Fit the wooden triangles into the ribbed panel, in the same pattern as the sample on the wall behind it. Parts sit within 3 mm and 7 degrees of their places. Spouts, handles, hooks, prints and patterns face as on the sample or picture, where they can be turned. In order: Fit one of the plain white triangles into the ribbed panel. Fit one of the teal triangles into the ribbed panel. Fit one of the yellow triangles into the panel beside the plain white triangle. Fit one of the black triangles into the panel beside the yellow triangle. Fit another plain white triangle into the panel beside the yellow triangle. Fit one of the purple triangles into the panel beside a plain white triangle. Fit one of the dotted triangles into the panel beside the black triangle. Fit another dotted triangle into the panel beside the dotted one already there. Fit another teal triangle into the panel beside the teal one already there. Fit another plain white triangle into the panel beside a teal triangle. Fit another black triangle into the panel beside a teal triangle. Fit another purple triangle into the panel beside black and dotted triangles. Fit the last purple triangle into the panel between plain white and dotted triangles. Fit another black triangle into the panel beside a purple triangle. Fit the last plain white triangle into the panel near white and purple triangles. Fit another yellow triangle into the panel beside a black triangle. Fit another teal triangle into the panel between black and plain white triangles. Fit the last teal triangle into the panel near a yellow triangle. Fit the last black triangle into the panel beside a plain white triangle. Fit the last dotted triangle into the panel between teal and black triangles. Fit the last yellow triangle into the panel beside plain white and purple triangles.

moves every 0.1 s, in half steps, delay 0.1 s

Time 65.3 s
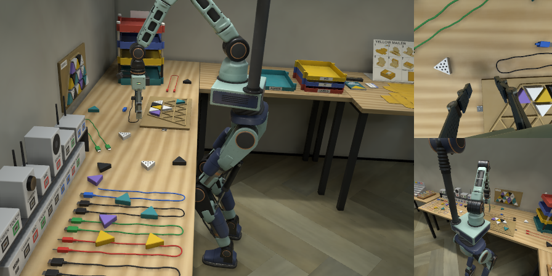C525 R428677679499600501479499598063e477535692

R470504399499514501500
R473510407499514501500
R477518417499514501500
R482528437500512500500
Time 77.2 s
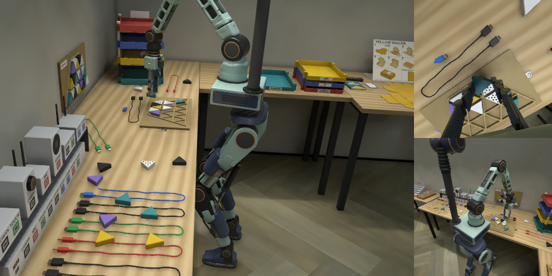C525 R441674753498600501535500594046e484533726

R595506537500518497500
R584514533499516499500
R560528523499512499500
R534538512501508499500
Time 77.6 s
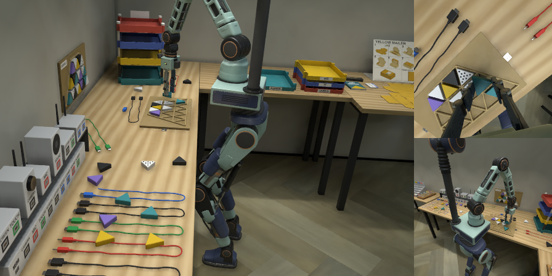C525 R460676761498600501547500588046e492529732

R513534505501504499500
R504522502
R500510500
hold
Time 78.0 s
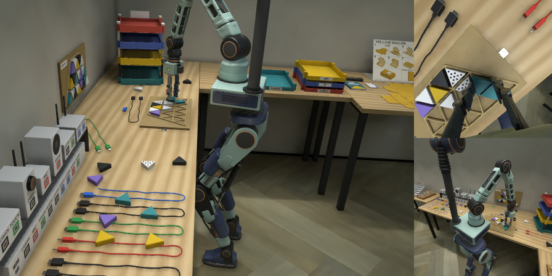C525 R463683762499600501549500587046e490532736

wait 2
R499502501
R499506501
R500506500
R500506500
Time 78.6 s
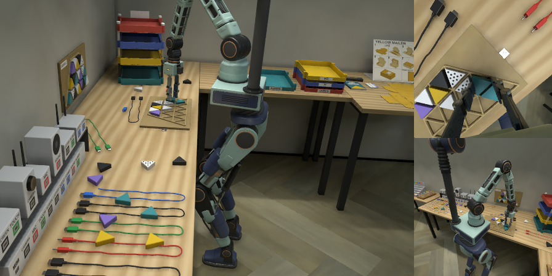C525 R463683762499600501549500587046e489533737

hold
R500502500499500499510
R500500500499500499505
hold
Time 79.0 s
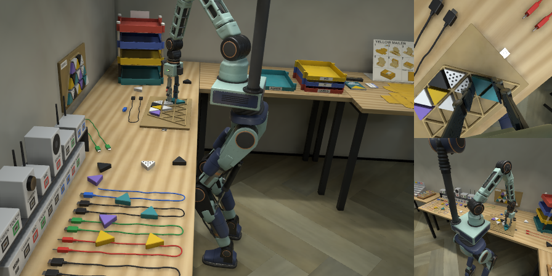C525 R463684762499600501549500587046e489534737

hold
R500498500
R500490500
R497478503500502500512
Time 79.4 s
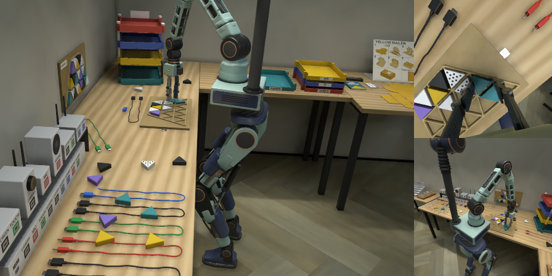C525 R463684762500600500549500587052e489534737

R481472518500506500500
R461472537500510500500
R442480552500518500500
R432490562500526500500
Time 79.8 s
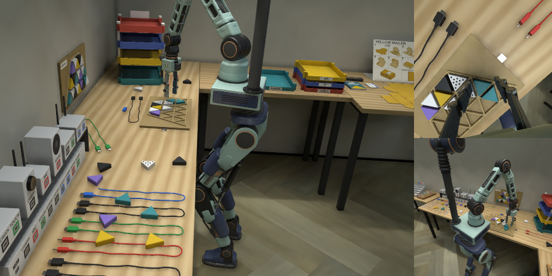C525 R459679766499600500553500585064e490532735

R425498569500532500500
R424500571501536499500
R425502569503536500500
R425502569501534501500
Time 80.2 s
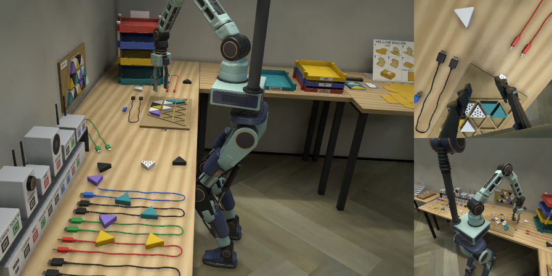C525 R443677780500600500571500570064e481540739

R427500569501534501500
R427500569501534501500
R425502569503536503500
R426506567501534501500
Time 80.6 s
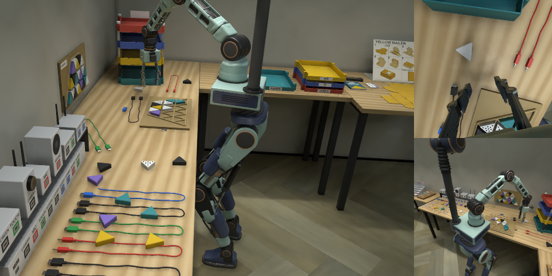C525 R425677797501600500589499546063e471558745

R432512565501534501500
R442520555503534503500
R458526540503528503500
R472530523501520501500
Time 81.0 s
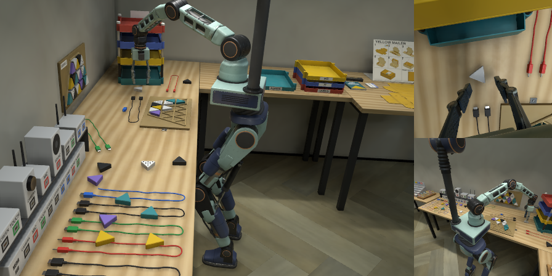C525 R413680809501600500597499524064e466573750

R487528512501512501500
R497520506
hold
hold
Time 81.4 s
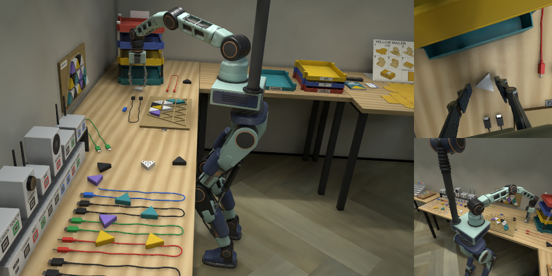C525 R409686812500600501599500514064e465582753

hold
R499500499
hold
R500500500
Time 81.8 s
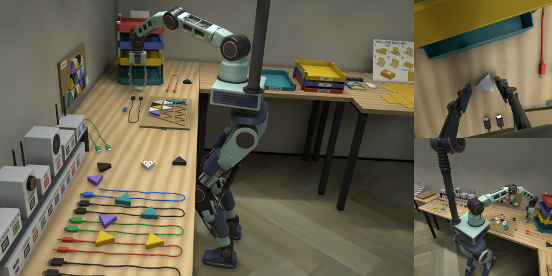C525 R409686812500600501599500515064e465582753

R500504500
R500512500501502501500
R500518500
R501516499
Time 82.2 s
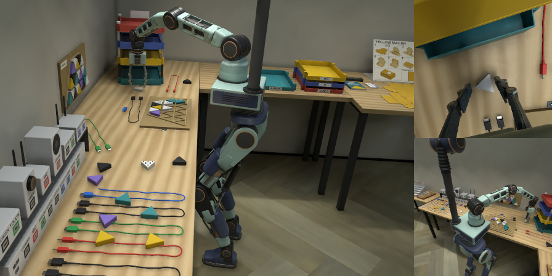C525 R409687812500600501599500514064e465582752

R500510500
R500506500
hold
hold
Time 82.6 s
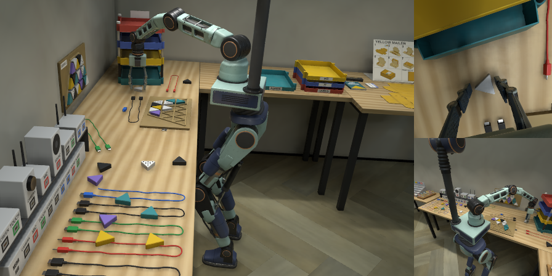C525 R409689812499600501599500514064e464583753

R500498500500500500479
hold
hold
hold
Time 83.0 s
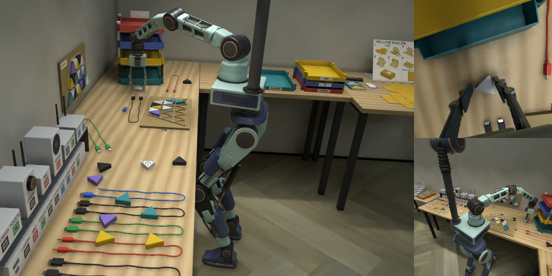C525 R409689812499600501599500514052e464583753

hold
hold
R500494500500500500495
R500480500
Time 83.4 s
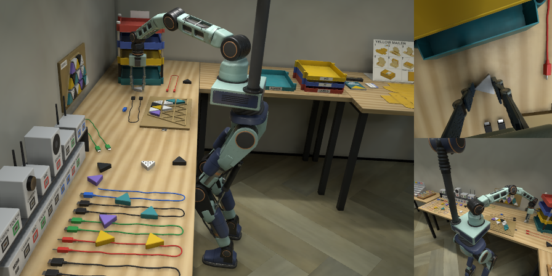C525 R409689812499600501599500514046e465583753

R509460495
R524440485500502500500
R547440472
R573456455499504499500
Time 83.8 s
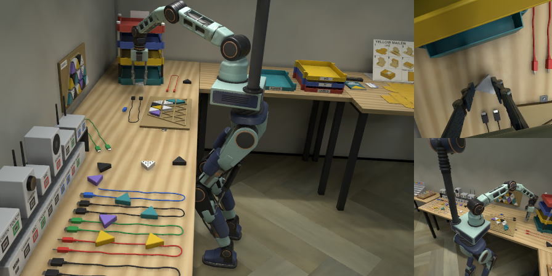C525 R413679810499600502599501513046e466574750

R591476445499506499500
R595488440499506499500
R595496440497504497500
R596500442497504497500
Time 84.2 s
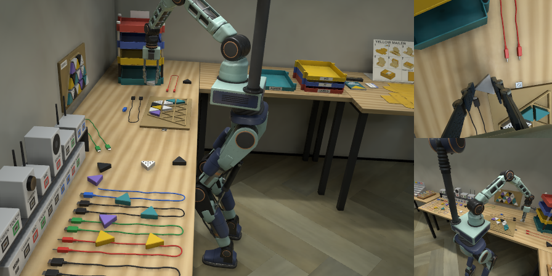C525 R435674796498600502600502509046e475548741

R596502442499506499500
R596500442500506497500
R596500442499504496500
R595502443497504497500
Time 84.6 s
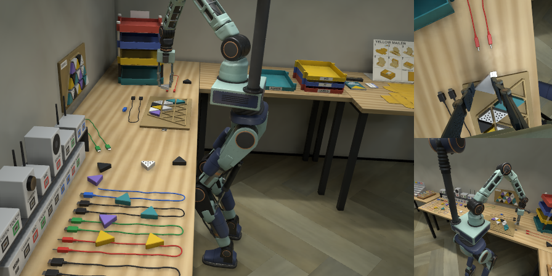C525 R453674785498600502600501506046e482539737

R592506446499506499500
R583510449499506499500
R568520458499504499500
R542534474
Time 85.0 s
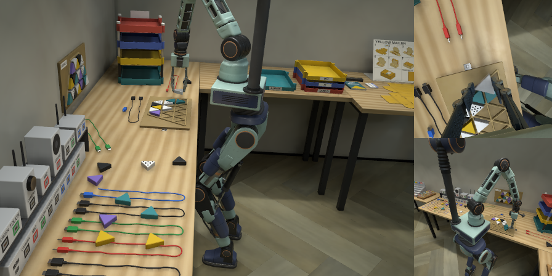C525 R474677772499600501600501501046e493530735

R522536488499502499500
R507528496
R501516499
hold
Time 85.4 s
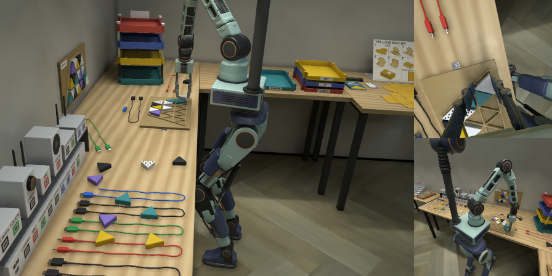C525 R477683771499600501600501501046e491532738

R500502500
hold
hold
R499504501
R499510501
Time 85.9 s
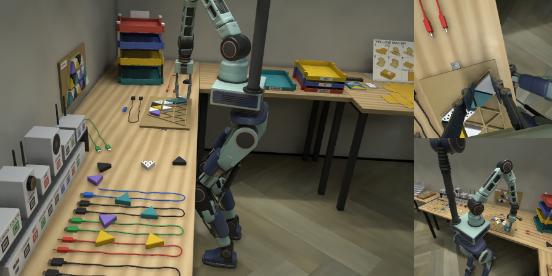C525 R476684771499600501600501501046e491533739

R500514500500498500500
R500512500
R500508500
R499504499500500500510
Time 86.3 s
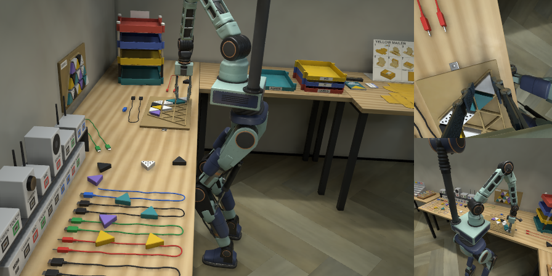C525 R476687771499600501600501501046e490535741

R500502500500500500505
hold
hold
R500498500
R499488499
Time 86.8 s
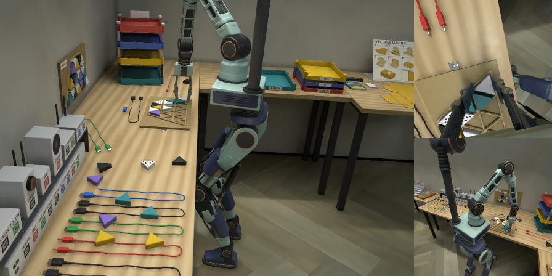C525 R476687771499600501600501501051e490535741

R498476504500500500512
R499464525500498500500
R501458554500494500500
R502468581500490500500
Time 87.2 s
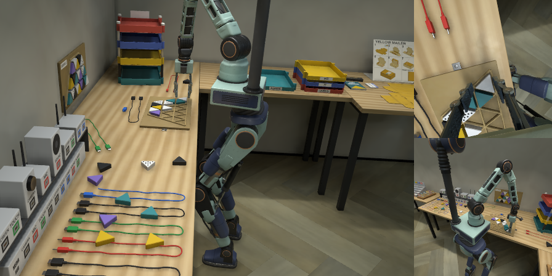C525 R476682773499600501600501502059e492533739

R503484599500488500500
R503496602499486499500
R503498605500484500500
R503500605501484501500
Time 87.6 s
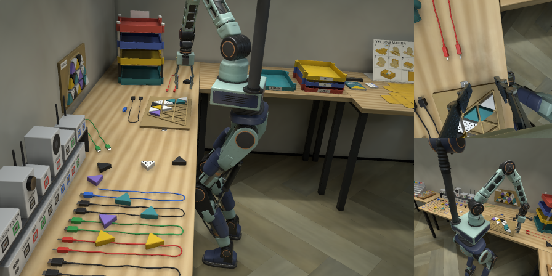C525 R477677793500600500599500511063e494535746

R501502606501484501500
R500502605500484500500
R503500605501484499500
R504500606503484500500
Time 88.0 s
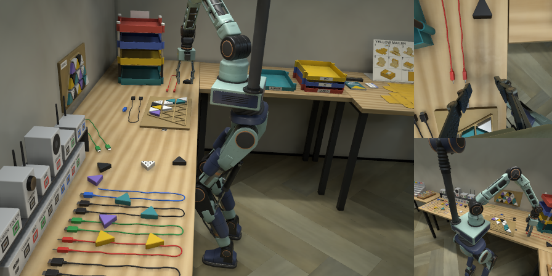C525 R477677817500600500597500523063e496544758

R501502606501484501500
R501504606501484501500
R501504603503484500500
R502510598504484502500
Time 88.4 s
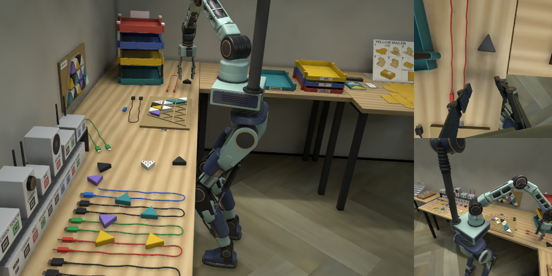C525 R478677840500600500594500535063e498558771

R502518586503484503500
R501526565501488501500
R497532541503490500500
R497528520
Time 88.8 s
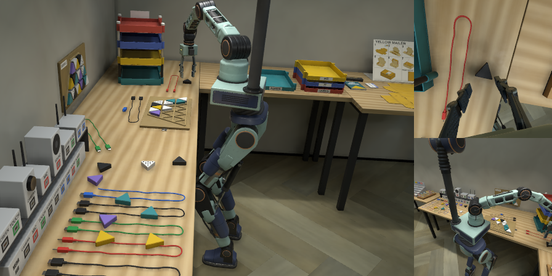C525 R479681858500600500589500546063e501576781

R498520507501498501500
hold
R500502500
hold
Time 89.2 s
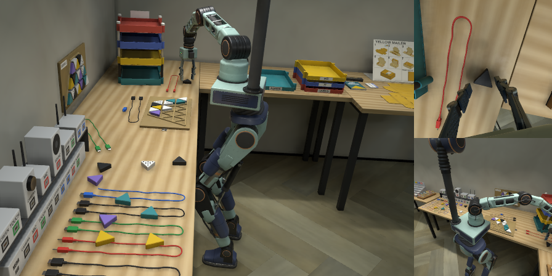C525 R479686861500600500588500548063e502581783

hold
R499508499501500499500
R497516500
R497518500
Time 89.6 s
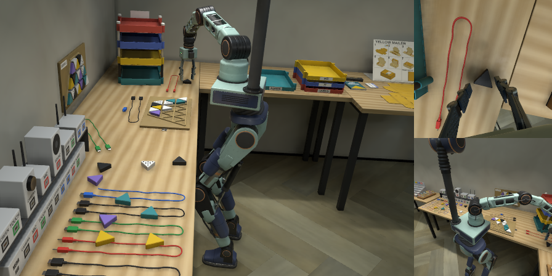C525 R479686860500600501588499548063e502581783

R500514500
R500508500
hold
hold
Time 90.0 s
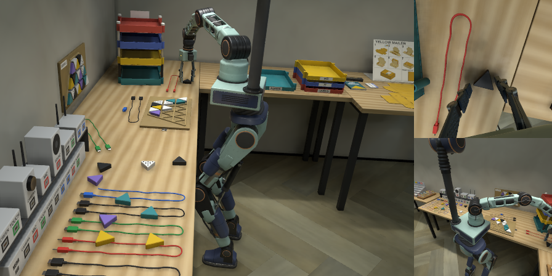C525 R479689860501600501588499548064e501583783

R500500500501500501479
hold
R500500500500500500500
R500500500
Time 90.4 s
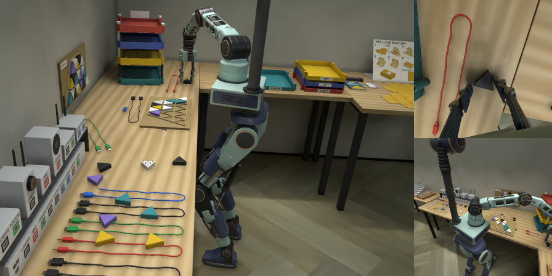C525 R479689860500600502588499548052e501583783

hold
hold
R500498500500500500495
R500486500
R499468499
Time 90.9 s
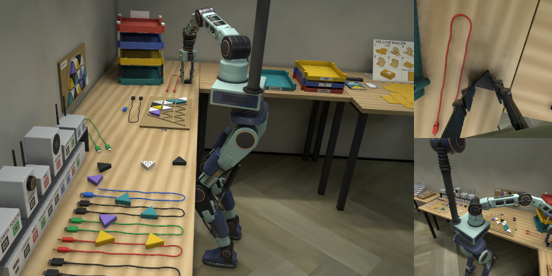C525 R479689860500600502588499548046e501583783

R494440500500504500500
R487420501499510499500
R468430498499514499500
R449454499500516500500
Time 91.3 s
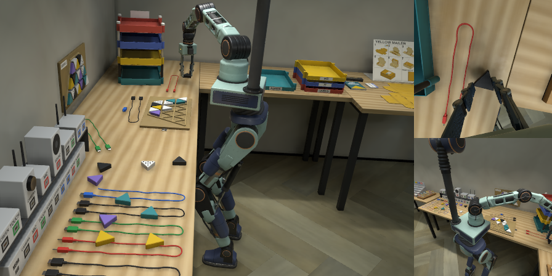C525 R477677860500600502589499545046e501576781

R452478499500514500500
R468494498500508500500
R486500500500504500500
hold
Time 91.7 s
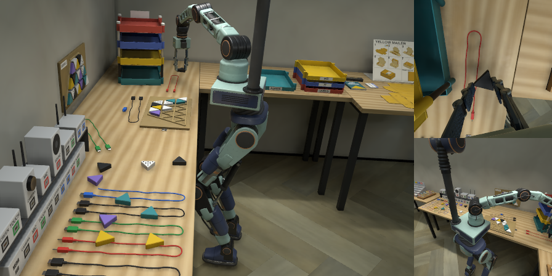C525 R468671860501600502593499536046e497577779

hold
hold
B498501500
B496505500
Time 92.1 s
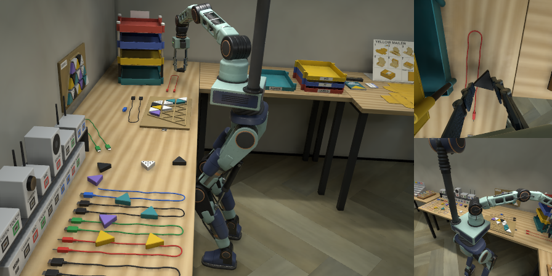C525 R468671860501600501593499536046e497578779

R500500500 B492511500
B488517500
B485521500
B482526499
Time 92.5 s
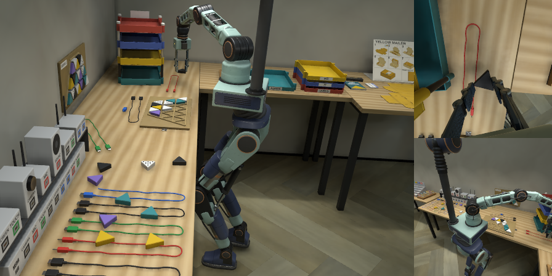C525 R470671854501600501593499536046e499578775

B479530499
B477533499
B476534500
B475534500
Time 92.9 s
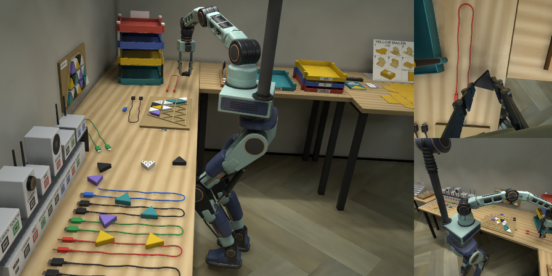C525 R478671836501600501593499535046e507578756

B475534499
B475535499
B477533500
B479530500
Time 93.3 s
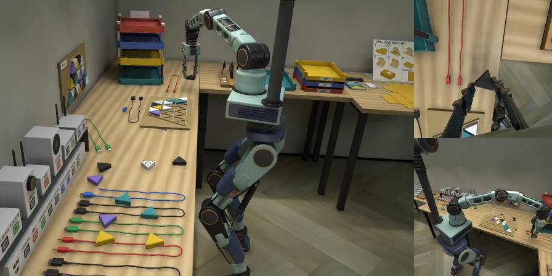C525 R486671819500600502594499535046e515578739

B481526499
B484522499
B487518500
B492512500
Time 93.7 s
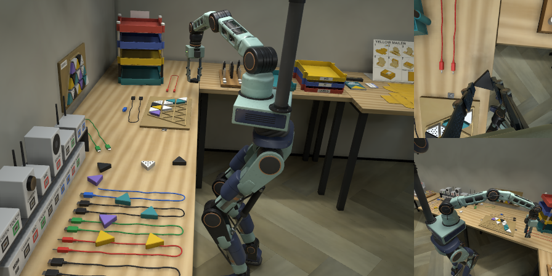C525 R490671809500600502594499535046e519578730

B496507500
B498503500
B498505500
B496511500
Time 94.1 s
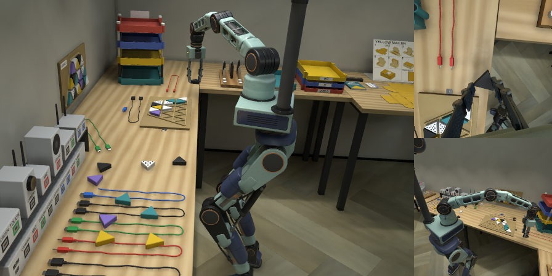C525 R492671805501600501594499535046e521578725

B494518500
B492524500
B490528500
B489532500
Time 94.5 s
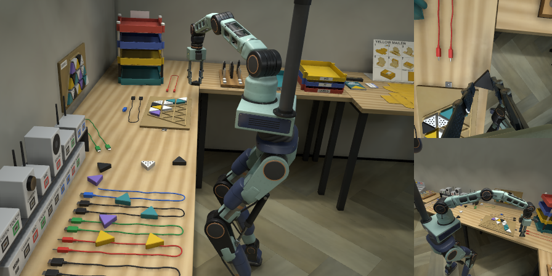C525 R493671795501600501594499535046e522578715

B488534500
B488534500
B488533499
R500500500 B489532499
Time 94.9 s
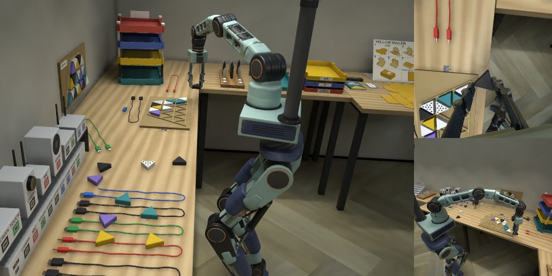C525 R495671779501600501594499535046e524578699

B490529500
B492525500
B493519500
B495513500
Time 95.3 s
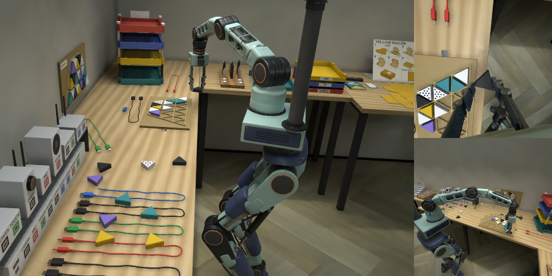C525 R496671768501600502594499535046e525578689

B497507500
hold
hold
R490502493500506500500
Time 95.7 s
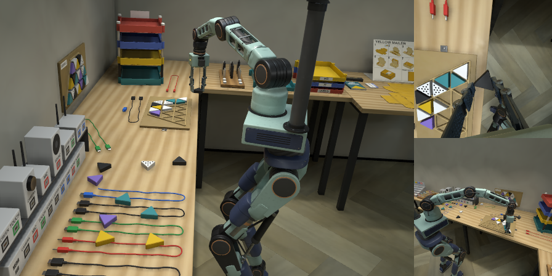C525 R496671766501600502594499535046e525578685

R476504481500512500500
R457508463500522500500
R442516450500530500500
R432520446500532500500
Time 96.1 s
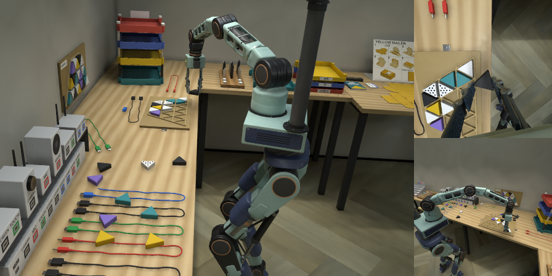C525 R490673760500600501597499523046e522576683

R435524449500530500500
R456534462499524501500
R477542478499516501500
R490536493
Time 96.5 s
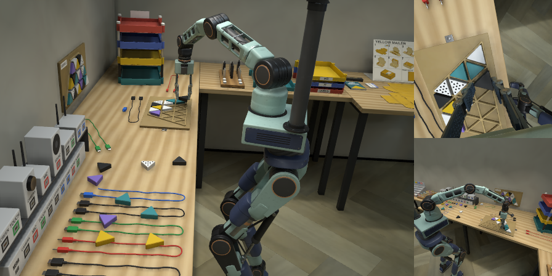C525 R478679750500600501600500503046e513575677

R497522500
R500510500
hold
hold
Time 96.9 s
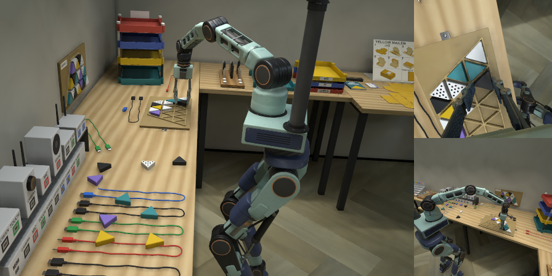C525 R477683750500600501600500501046e513578677

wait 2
R500504500
R500510500500502500500
R500512500
R500510500
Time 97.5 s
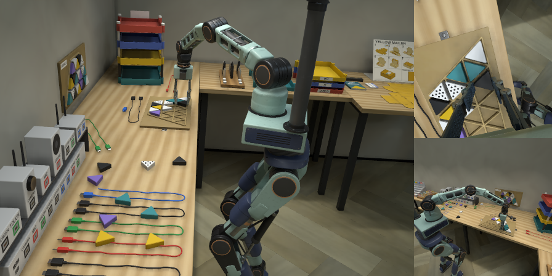C525 R477685750500600501600500501046e512579677

R501506499
R501504499500500500510
R500502500500500500505
hold
